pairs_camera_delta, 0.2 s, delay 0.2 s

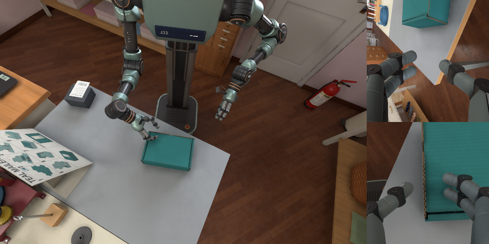R -145 51 868, 63 46 63, -15 87 -48, 41, tips 0 -29 145, 12 28 146, -12 30 146. L 182 -31 861, -44 87 21, 0 -23 97, 30, tips 0 24 145, 12 -23 147, -12 -23 147. Base. Camera 914, 7 -44 -90

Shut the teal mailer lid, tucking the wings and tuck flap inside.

R: position x=-8 y=-11 z=-9 rotation rx=+0.4 ry=-0.2 rz=+0.1 grip=-1 thumb thumb_x=+0 thumb_y=+0 thumb_z=+0 index index_x=+0 index_y=+0 index_z=+0 middle middle_x=+0 middle_y=-4 middle_z=+0 | L: position x=+0 y=+0 z=+0 grip=-1 thumb thumb_x=+0 thumb_y=+0 thumb_z=+0 index index_x=+0 index_y=+0 index_z=+0 middle middle_x=+0 middle_y=-1 middle_z=+0 | base forward=+0 left=+0 turn_left=+0.0
